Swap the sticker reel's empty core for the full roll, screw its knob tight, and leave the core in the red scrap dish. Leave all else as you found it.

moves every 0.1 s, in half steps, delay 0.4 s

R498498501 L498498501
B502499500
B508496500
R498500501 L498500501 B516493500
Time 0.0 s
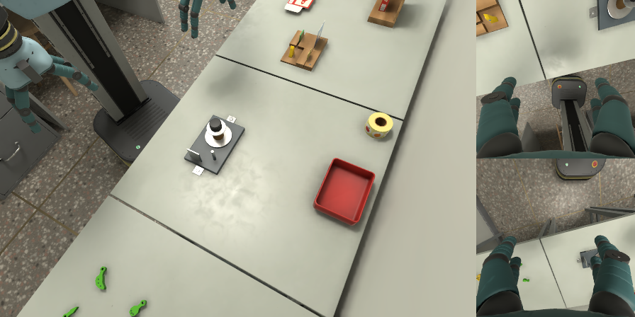C563 R404601340500600500569500573112t519434631i519566631m481566631r481434631e329559351 L473613411500600500431500427111t519566631i519434631m481434631r481566631e467568487

B525489500
B533485500
B539482500
B544480499
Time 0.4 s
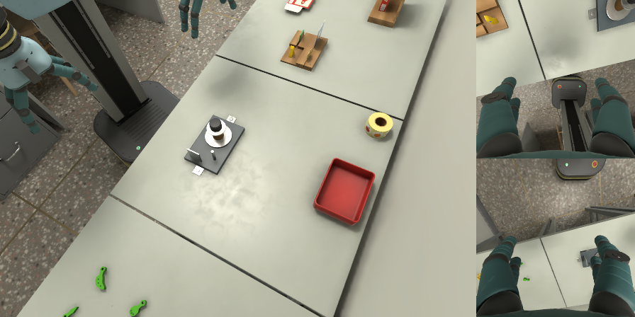C563 R405601338500600500569500573112t519434631i519566631m481566631r481434631e330559350 L473613409500600500431500427111t519566631i519434631m481434631r481566631e467568485

B549478499
B552476500
B554476500
B555475500
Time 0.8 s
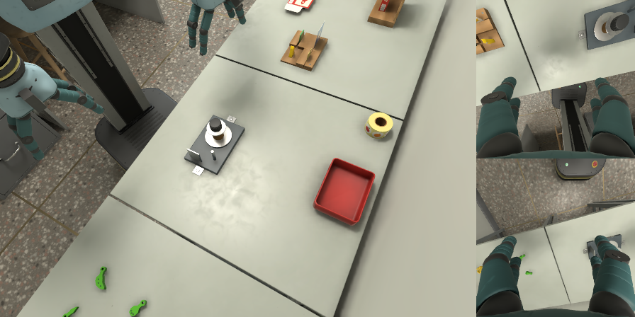C563 R410602325500600500569500573112t519434631i519566631m481566631r481434631e336559337 L479613397500600500431500427111t519566631i519434631m481434631r481566631e472568472

B555475499
B553476500
B550478500
B546480500
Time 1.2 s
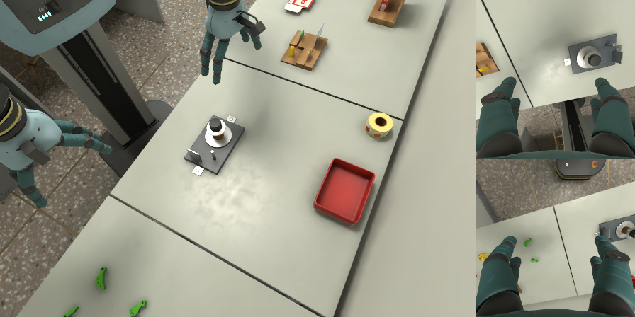C563 R420602300500600500569500573112t519434631i519566631m481566631r481434631e344559315 L489613371500600500431500427111t519566631i519434631m481434631r481566631e481568450

B540482499
B533485499
B526488500
B519491500
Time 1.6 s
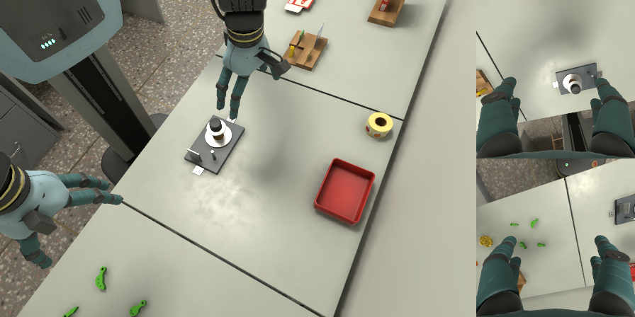C563 R429602277500600500569500573112t519434631i519566631m481566631r481434631e353559292 L498613348500600500431500427111t519566631i519434631m481434631r481566631e491568427

B511495500
hold
hold
hold
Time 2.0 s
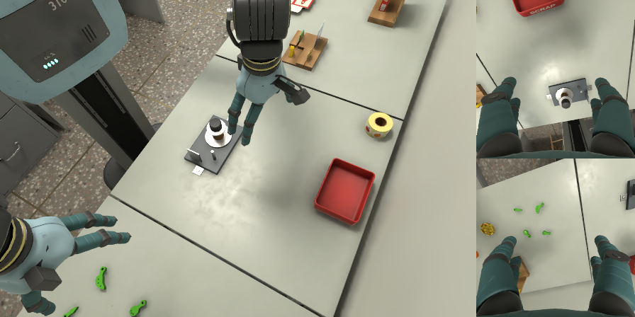C563 R435602264500600500569500573112t519434631i519566631m481566631r481434631e359559277 L503613335500600500431500428111t519566631i519434631m481434631r481566631e497568412

hold
hold
hold
hold
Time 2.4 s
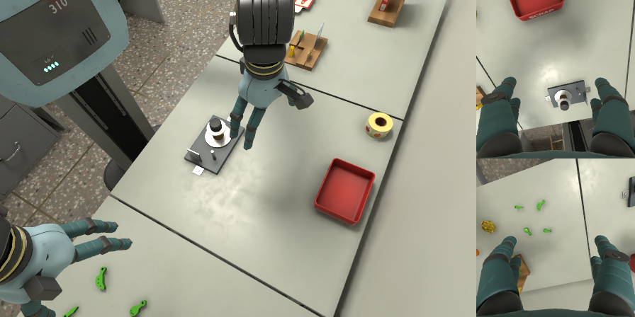C563 R435601263500600500569500573112t519434631i519566631m481566631r481434631e360559274 L504613334500600500431500428111t519566631i519434631m481434631r481566631e498568409

hold
R508504527500498500500t500504500i500496500m500496500r500504500 L516504521
R521512554500496500500t500512500i500488500m500488500r500512500 L536512541
R537520587500494500500t500512500 L557520565
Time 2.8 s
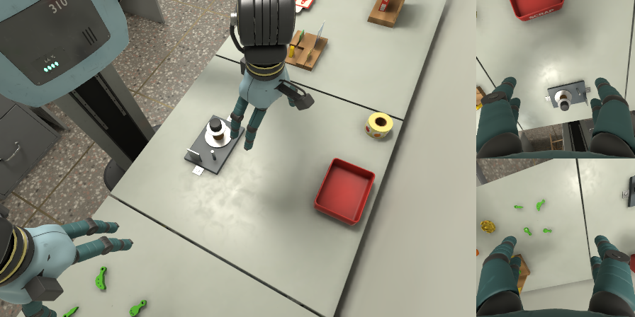C563 R435602262500600500569500573112t519434631i519566631m481566631r481434631e360559274 L504613333500600500431500428111t519566631i519434631m481434631r481566631e498568409

R548522609500494500500t500511500i500489500m500489500r500511500 L572524583
R553526624500492500500t500511499i500490499m500490499r500510499 L582528593
R554528631500492500500t500511500i500489500m500489500r500511500 L586530598
R554528631502492499500t500511500i500489500m500489500r500511500 L588532598
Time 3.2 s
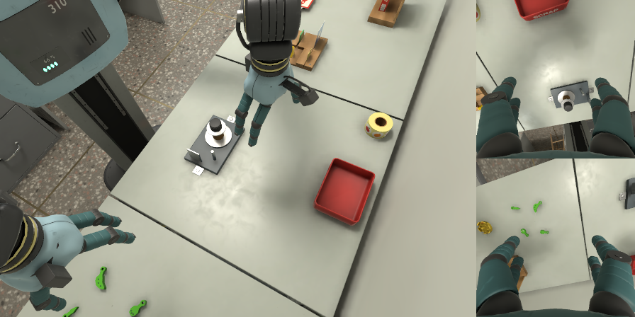C563 R437603267500600500568500573100t519442632i519559632m481559632r481441632e361559274 L507614337500600500431500428111t519566631i519434631m481434631r481566631e499569412

R555528633502492499500t500512500i500488500m500488500r500512500 L587530596
R554530631502490499500t500512500i500489500m500489500r500511500 L578526589
R555530633502490499500t500512500i500489500m500489500r500511500 L569524578
R555530633502490499500t500505500i500488500m500488500r500512500 L553518563
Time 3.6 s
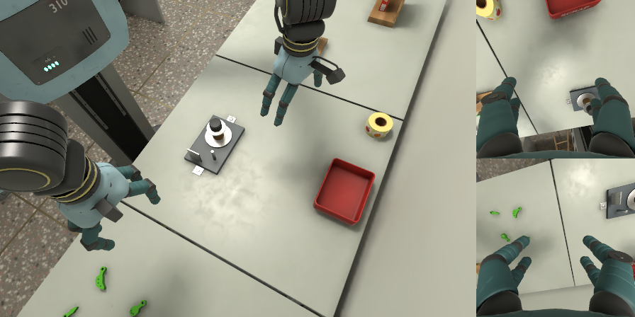C563 R447607287499600499565501576075t519456631i519547631m481547631r481453631e369559276 L521619351500600500431499428111t519566631i519434631m481434631r481566631e500572423

R555528633502492499500t500505500i500495500m500495500r500505500e587500562 L540512545
R552530632502492499500t500504500i500494500m500494500r500506500 L521506527
R554530631502492499500t500505499i500494499m500494499r500506499
R552534630502490499500t500512497i500481495m500481495r500519495
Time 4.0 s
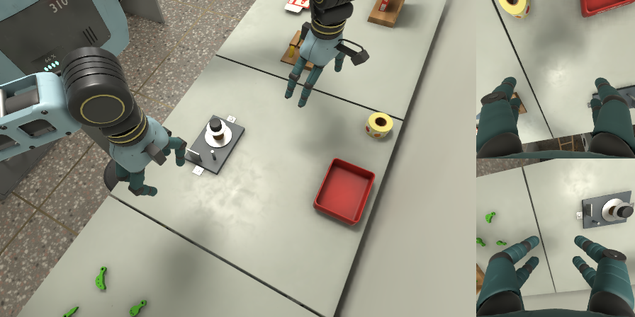C563 R455612306499600499561501579051t519468631i519535631m481535631r481465631e382559282 L533623364499600500431499428111t519566631i519434631m481434631r481566631e500575433

R551540625500490497500t500501500i500499500m500499500r500502500
R544554608500490497500t500497501
R535566586500492497500
R521566554r500496501
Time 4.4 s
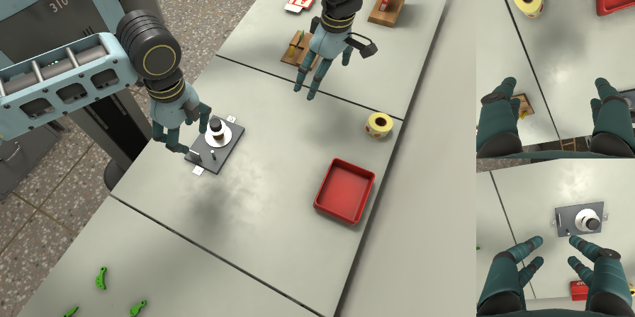C563 R466617330499600499557501582035t519475631i519526631m481526631r481474631e397559292 L539625370500600500431500428111t519566631i519434631m481434631r481566631e500576436

R511558528502496499500i500501500m500501500r500498500
R502538509
hold
L497498500
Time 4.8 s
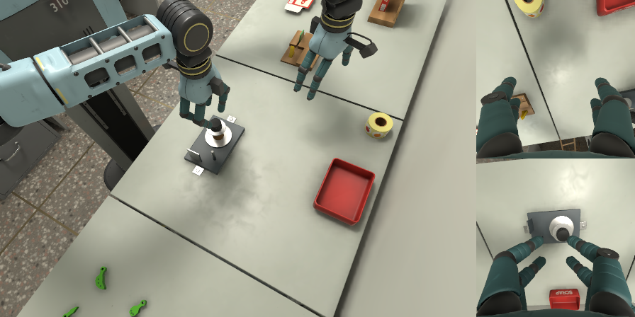C563 R474627348499600499553501585034t519474631i519525631m481525631r481476631e409563306 L539625370500600500431500428111t519566631i519434631m481434631r481566631e500576436

hold
R497500500
hold
hold
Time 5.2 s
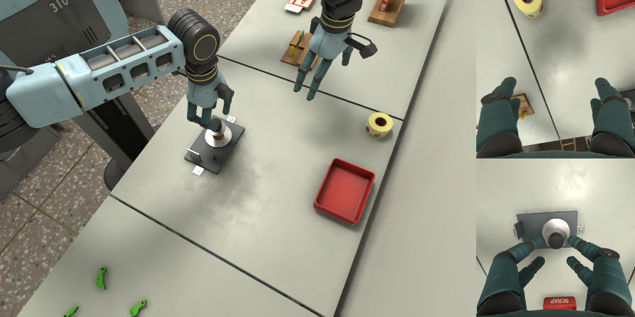C563 R475633350499600500551501586035t519474631i519526631m481526631r481474631e411567308 L539625370500600500431500428111t519566631i519434631m481434631r481566631e500576436

hold
R494498500 L494496500
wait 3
R497498500
hold
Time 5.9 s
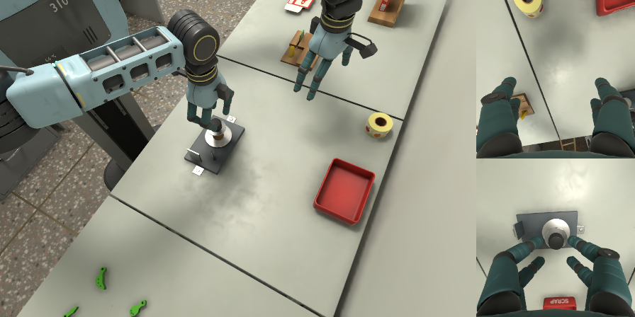C563 R475633350500600500551500586035t519474631i519526631m481526631r481474631e411567308 L539625370500600500431500428111t519566631i519434631m481434631r481566631e500576436

hold
R497524500t500503499i500496499m500496499r500504499
R497546503t500508498i500489497m500489497r500511497
R497558503t500503499i500495499m500495499r500505499
R498552501500500497500t500499501i500502501m500502501r500498501
R497534500
hold
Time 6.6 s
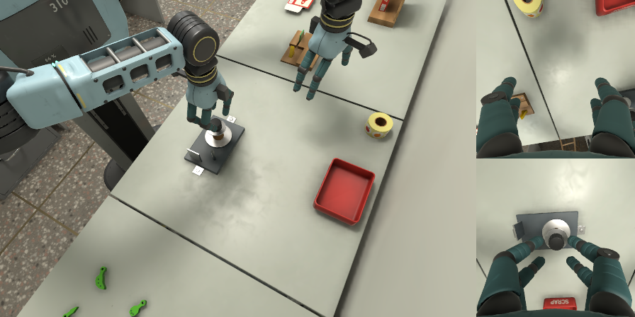C563 R474635350499600500551500586032t519475631i519524631m481524631r481476631e411567308 L538625370500600500431500428111t519566631i519434631m481434631r481566631e500576436

hold
R497500500
hold
hold
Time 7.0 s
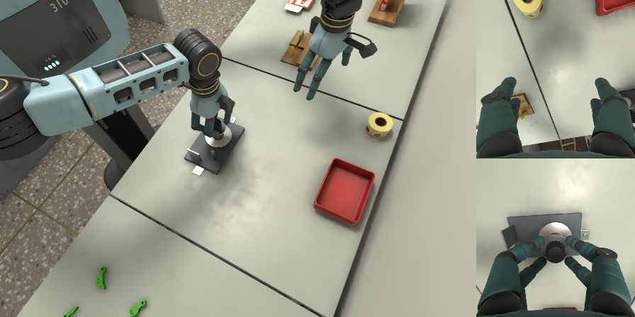C563 R475643350500600500551500586030t519476631i519523631m481523631r481477631e412571308 L538625370500600500431500428111t519566631i519434631m481434631r481566631e500576436

Rt500511500i500489500m500489500r500511500
Rt500504499i500494499m500494499r500506499
Rt500504500i500496500m500496500r500504500
Rt500505500i500494500m500494500r500505500
Rt500505499i500493498m500493498r500507498
Rt500510497i500486495m500486495r500514495
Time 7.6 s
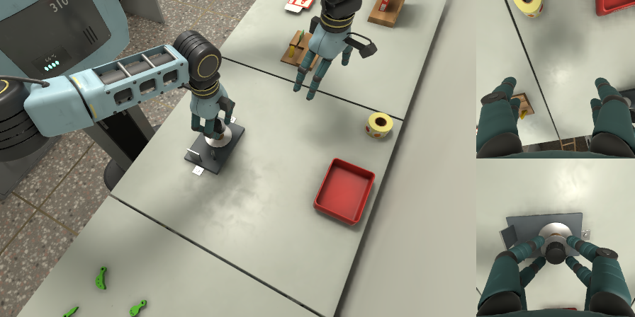C563 R475643350500600500551500586028t519478631i519522631m481522631r481477631e412572308 L538625370500600500431500428111t519566631i519434631m481434631r481566631e500576436

R497502500t500514494i500480491m500480491r500520491
hold
hold
hold
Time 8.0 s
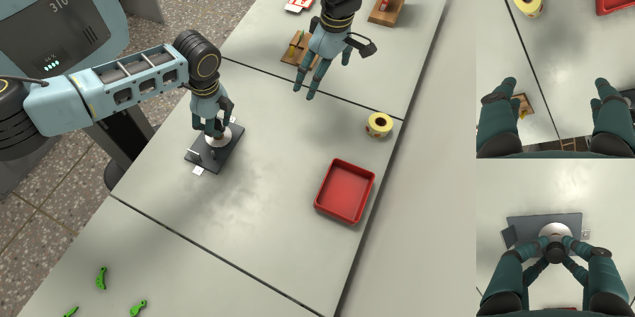C563 R475643350501600500551500586017t519483631i519517631m481517631r481483631e412572308 L538625370500600500431500428111t519566631i519434631m481434631r481566631e500576436

R497502500500498500500t500521490i500470484m500469484r500530484
R496502501500494500500t500529483i500460472m500459472r500540472
R496502501500484500500i500459471m500458471r500541471
R496502501500472500500t499530483r500542471
R496502501500452500500t499530482i500457469m500457469r500542469
R496502501498430501500r500543469
R496502501498408501500
R496500501498392501500
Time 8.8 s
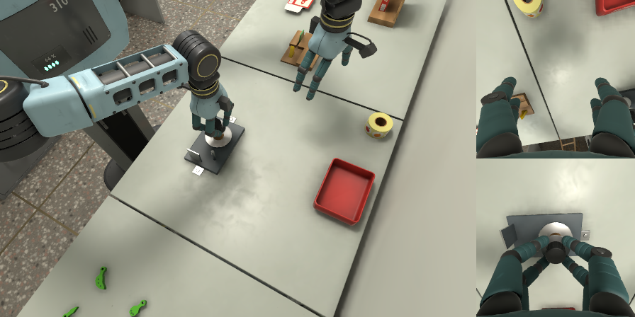C563 R475643350501600500550500587017t519483631i519517631m481517631r481483631e412572308 L538625370500600500431500428111t519566631i519434631m481434631r481566631e500576436

R496500501500376500500
R496500501500364500500
R496500501499356498500
R496500501499352498500
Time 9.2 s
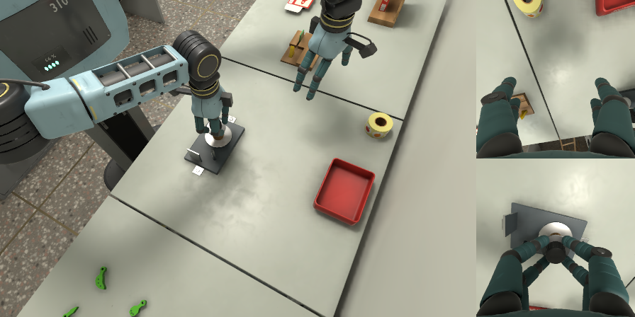C563 R475643350501600500518500598017t520483631i519517631m481517631r481483631e412573307 L538625370500600500431500428111t519566631i519434631m481434631r481566631e500576436

R496500501499352498500
R496500501497352500500
R496500501499352498500i500457468m500457468
R496500501499352498500
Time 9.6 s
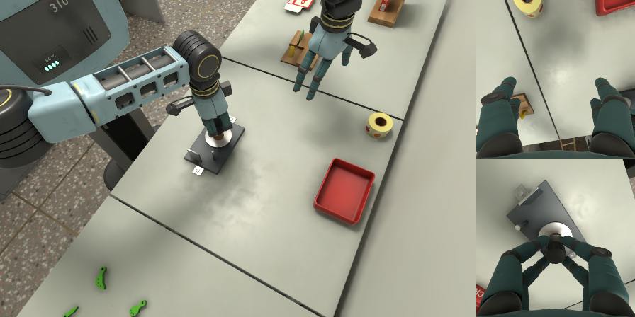C563 R475643350500600501447500585017t520483631i519517631m481517631r481483631e412575307 L538625370500600500431500428111t519566631i519434631m481434631r481566631e500576436

R496500501500352500500
R496500501500352500500
R496500501499352498500
R496500501500354497500
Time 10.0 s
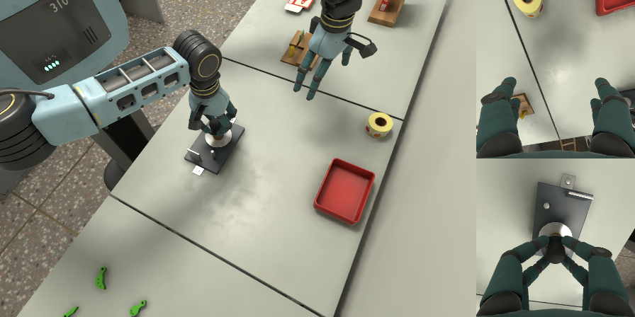C563 R475643350500600500404500528017t520483631i519517631m481517631r481483631e412576307 L538625370500600500431500428111t519566631i519434631m481434631r481566631e500576436

R496500501502354499500
R496500501500352500500
R496500501500352500500
R496500501502352499500
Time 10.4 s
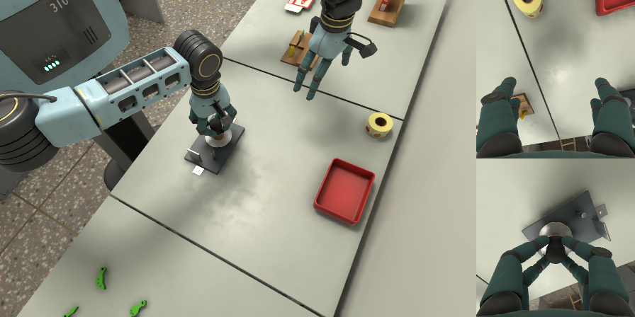C563 R475643350499600500415500447017t520483631i519517631m481517631r481483631e412578307 L538625370500600500431500428111t519566631i519434631m481434631r481566631e500576436

R496500501502354499500
R496500501502354499500
R496500501500354500500
R496500501501354502500
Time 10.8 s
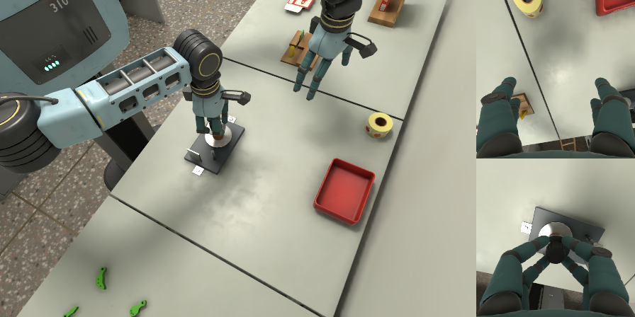C563 R475643350500600499493499400017t520483631i519517631m481517631r481483631e412579307 L538625370500600500431500428111t519566631i519434631m481434631r481566631e500576436

R496500501501352502500
R496500501501352502500
R496500501501354502500
R496500501501362502500
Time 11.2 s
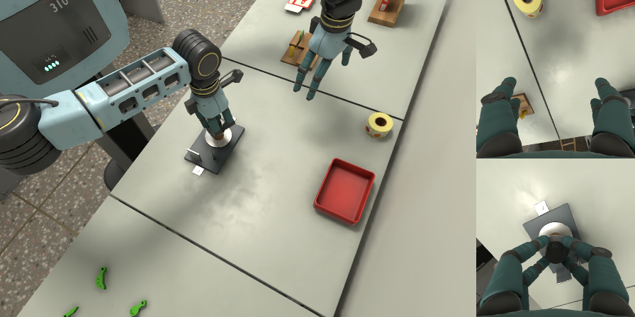C563 R475643350500600499561499421017t520483631i519517631m481517631r481483631e412580306 L538625370500600500431500428111t519566631i519434631m481434631r481566631e500576436

R496500501501400502500
R496500501500444500500
hold
hold
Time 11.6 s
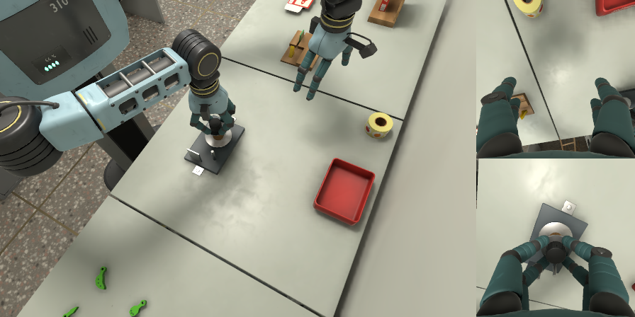C563 R475643350501600499600499503017t520483631i519517631m481517631r481483631e412580306 L538625370500600500431500428111t519566631i519434631m481434631r481566631e500576436

hold
hold
Rt499528484i500459472m500459472r500541472
R496500501501504502500t499516492i500474487m500474487r500525487
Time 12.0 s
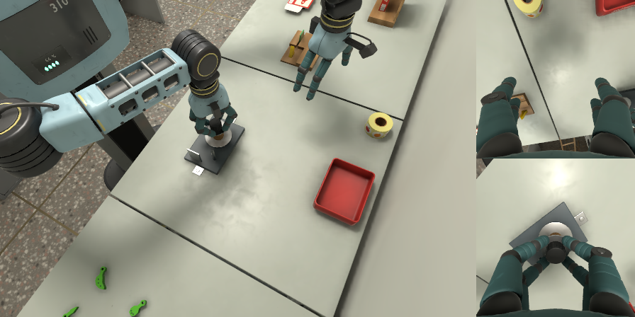C563 R475643350501600500589499545017t520483631i519517631m481517631r481483631e412581306 L538625370500600500431500428111t519566631i519434631m481434631r481566631e500576436

R496500501501512502500t499501499i500496498m500496498r500504498
R496498501501524502500t499495500i500505500m500505500r500495500
R496498501500550500500t499495500i500506500r500495500
R496498501500576500500t499495500i500506500m500506500r500494500
R497498500500606500500t500498500i500503500r500497500
R497498500500628500500m500501500r500499500
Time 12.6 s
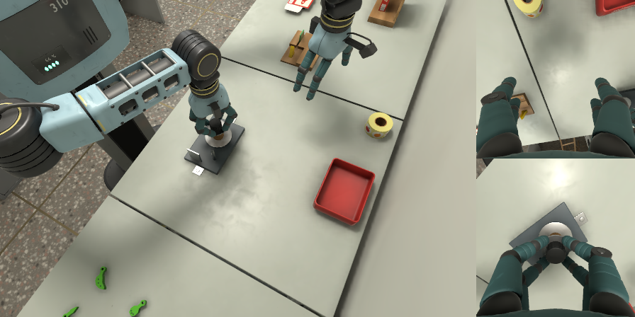C563 R475643350501600500590499544017t519483631i519517631m481517631r481483631e412581306 L538625370500600500431500428111t519566631i519434631m481434631r481566631e500576436

R499498498500640500500i500499500
R497500500500644500500m500499500
R497500500500646500500
R497498500500646500500
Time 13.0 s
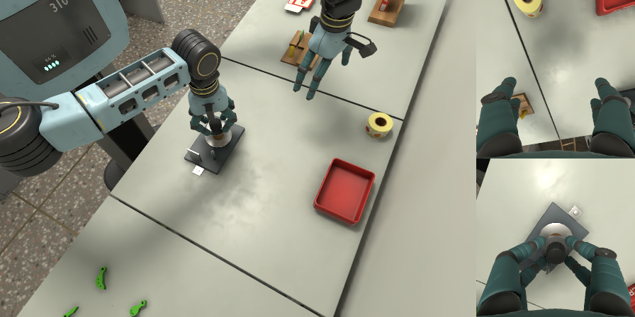C563 R474642350501600500599499517027t518478631i519522631m481522631r481478631e412581306 L538625370500600500431500428111t519566631i519434631m481434631r481566631e500576436

R497498500500646500500
R497498500500646500500
R497498500500646500500
R497498500500646500500
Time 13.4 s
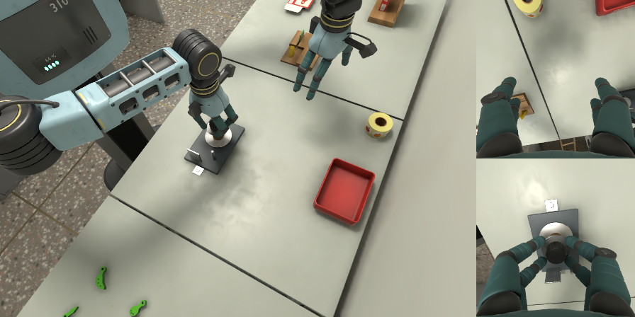C563 R475643350500600500575500434027t519478631i519521631m481522631r481478631e412580306 L538625370500600500431500428111t519566631i519434631m481434631r481566631e500576436

R497498500499646498500
R497500500499646498500
R497500500500646500500e500488503
R497500500500646500500
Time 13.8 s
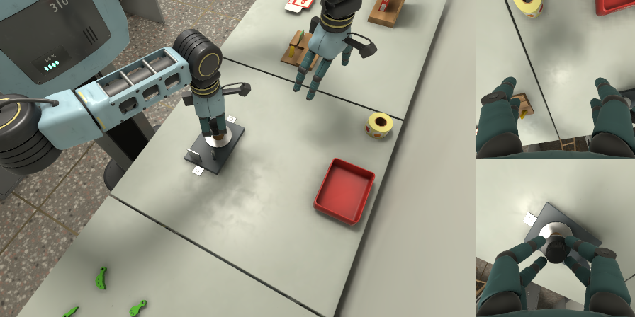C563 R475643350500600500512500401027t519478631i519521631m481522631r481478631e412579306 L538625370500600500431500428111t519566631i519434631m481434631r481566631e500576436

R497498500500646500500
R497498500500646500500
R497498500500646500500
R497498500500648500500
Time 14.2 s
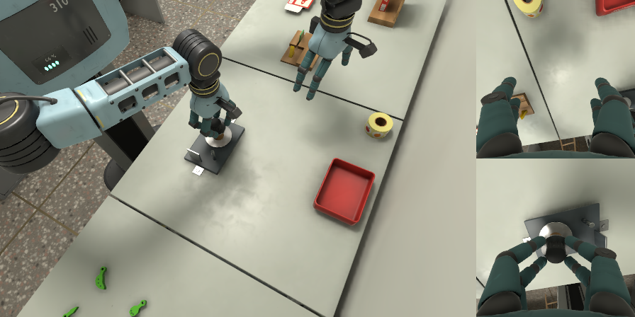C563 R475643350500600500427500432027t519478631i519521631m481522631r481478631e412578306 L538625370500600500431500428111t519566631i519434631m481434631r481566631e500576436

R496498501500648500500
R496498501500646500500
R497500500500646500500
R497500500500646500500
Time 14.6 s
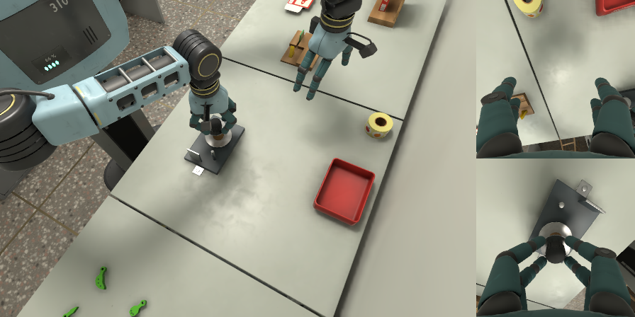C563 R475643350500600500400500508027t519478631i519521631m481522631r481478631e412576307 L538625370500600500431500428111t519566631i519434631m481434631r481566631e500576436

R497498500500646500500
R497498500500646500500
R497500500500646500500
R497502500500638500500
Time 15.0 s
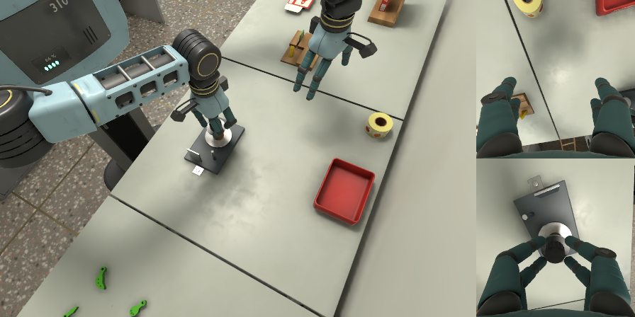C563 R475642350500600500439500580027t519478631i519521631m481522631r481478631e412575307 L538625370500600500431500428111t519566631i519434631m481434631r481566631e500576436

R497500500500600500500
R497500500500556500500
hold
hold
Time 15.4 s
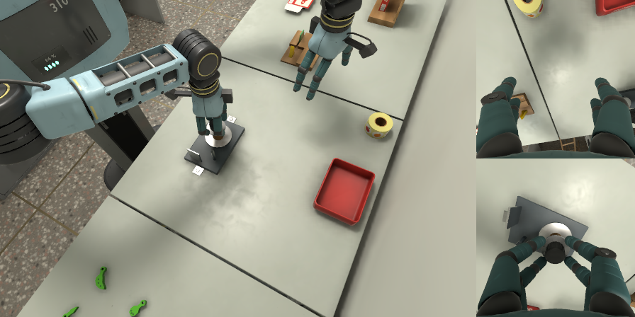C563 R474643350500600500518500598027t519478631i519521631m481522631r481478631e412573308 L538625370500600500431500428111t519566631i519434631m481434631r481566631e500576436

hold
hold
Rt500509500i500495500m500495500r500504500
R497498500500496500500
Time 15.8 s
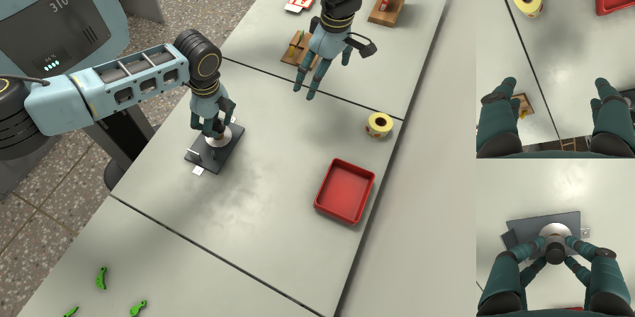C563 R475643350500600500559500581027t519478631i519521631m481522631r481478631e412572308 L538625370500600500431500428111t519566631i519434631m481434631r481566631e500576436

R497498500500486500500t500504500m500495500r500504500
R497498500500472500500t500499500i500495500m500495500r500504500
R497500500500450500500m500495500r500504500
R497500500500426500500m500500499r500504500
R496500498500398500500t500504499i500496499m500494498r500505499
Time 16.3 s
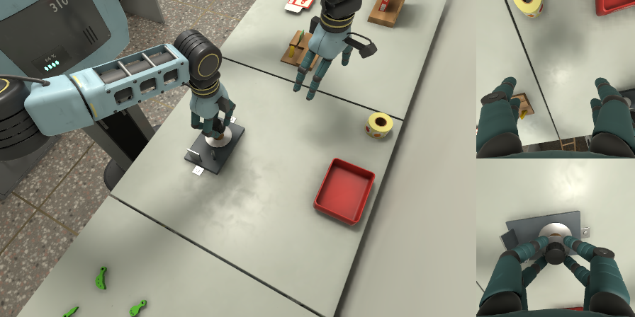C563 R475643350500600500559500581018t519484631i519518631m481519631r481480631e412572308 L538625370500600500431500428111t519566631i519434631m481434631r481566631e500576436

R496500498500376500500t500510496i500486494m500484493r500514494
R497500500502360499500t500516494i500477489m500475489r500523489
R497500500502356499500t500517493i500475487m500473487r500525488
R497500500500354500500
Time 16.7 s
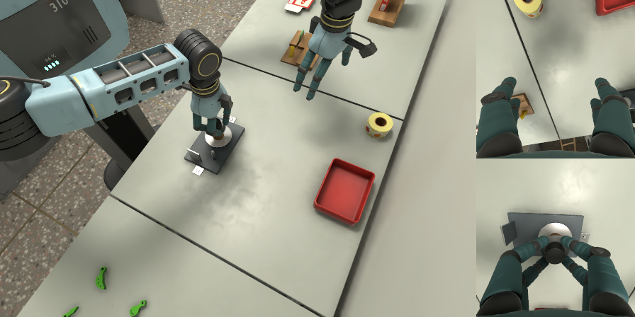C563 R475643350500600500538500593016t519483631i519515631m481517632r481482631e412572308 L538625370500600500431500428111t519566631i519434631m481434631r481566631e500576436

R497500500499354498500t499516493
R497500500499354498500
R497500500500354500500
R498500501500354500500
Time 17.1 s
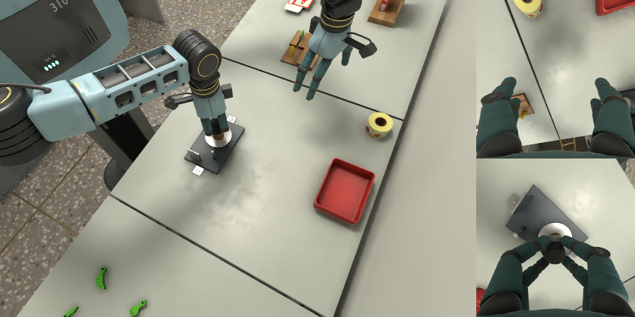C563 R474643350500600500465500594014t520485630i519515631m481517631r481483631e412574307 L538625370500600500431500428111t519566631i519434631m481434631r481566631e500576436

R498500501500352500500
R498500501500352500500
R498500501500352500500
R497500503502354499500
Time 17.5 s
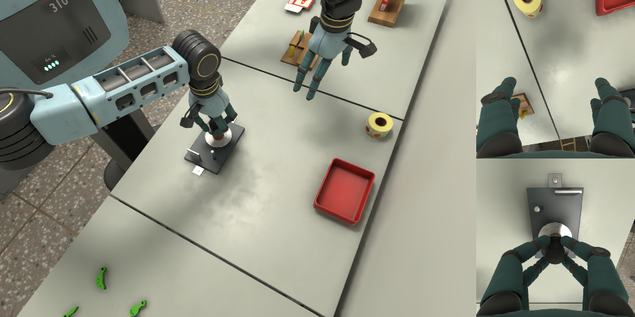C563 R474643350500600500407500537014t520485630i519515631m481517631r481483631e412576307 L538625370500600500431500428111t519566631i519434631m481434631r481566631e500576436

R497500503502354499500
R497500503502354499500
R497500503500354500500
R497500503500354500500
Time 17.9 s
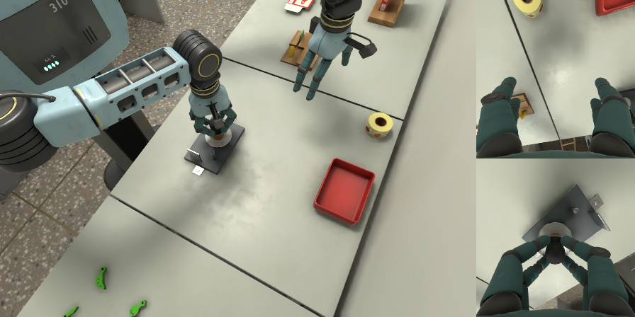C563 R475643350500600500406500465014t520485630i519515631m481517631r481483631e412578307 L538625370500600500431500428111t519566631i519434631m481434631r481566631e500576436

R496500501500354500500
R496500501502352499500
R496500501502352499500
R496500501500352500500
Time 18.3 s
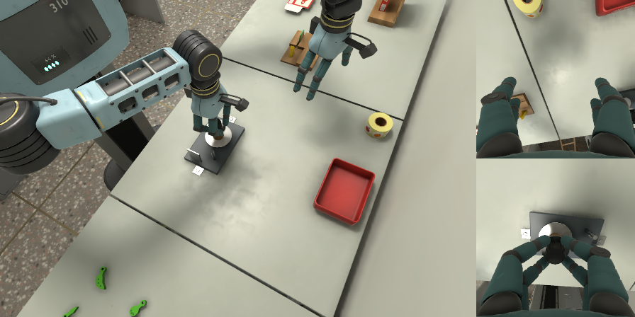C563 R475642350500600500472500404014t520485630i519515631m481517631r481483631e412579306 L538625370500600500431500428111t519566631i519434631m481434631r481566631e500576436

R496500501500354500500
R496500501500354500500
R496500501500354500500
R496500501500354500500
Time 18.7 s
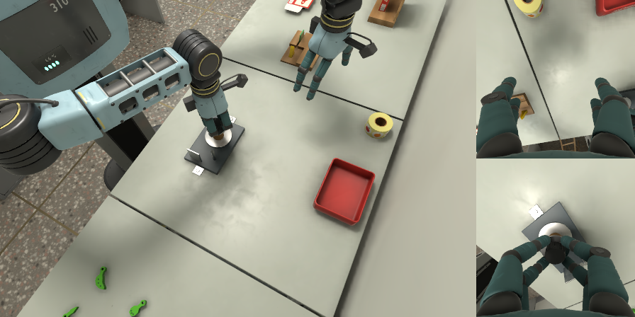C563 R475642350500600500553500415014t520485630i519515631m481517631r481483631e412580306 L538625370500600500431500428111t519566631i519434631m481434631r481566631e500576436

R494500500500362500500
R494500500500400500500
R494500500500444500500
hold
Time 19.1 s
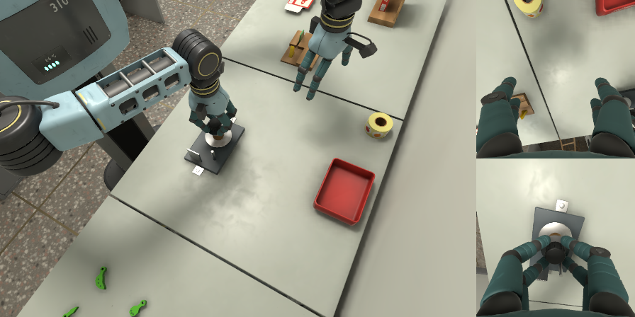C563 R475642350500600500596499472014t520485630i519515631m481517631r481483631e412580306 L538625370500600500431500428111t519566631i519434631m481434631r481566631e500576436

hold
hold
hold
R497498500500500500500
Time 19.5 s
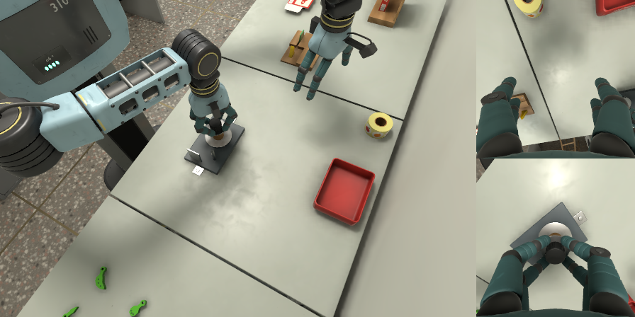C563 R475642350501600500590499544014t520485630i519515631m481517631r481483631e412581306 L538625370500600500431500428111t519566631i519434631m481434631r481566631e500576436

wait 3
R497500500500502500500t499514494i500476488m500474488r500524489
R496500498500504500500t499508496i500486493m500484493r500515493
R496498498500512500500t499498499i500499498m500498498r500502498
R496498498500524500500t499493501i500506500m500504500r500496500
R497496500500550500500t499493501i500507500m500505500r500495500
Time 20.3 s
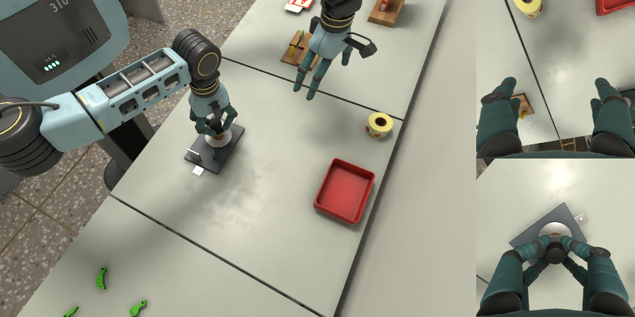C563 R475642350501600500589499546014t520485630i519515631m481517631r481483631e412581306 L538625370500600500431500428111t519566631i519434631m481434631r481566631e500576436

R497496500500576500500i500507501
R497498500500606500500i500503500
R497500500500626500500i500501500m500501500
R497500500500640500500
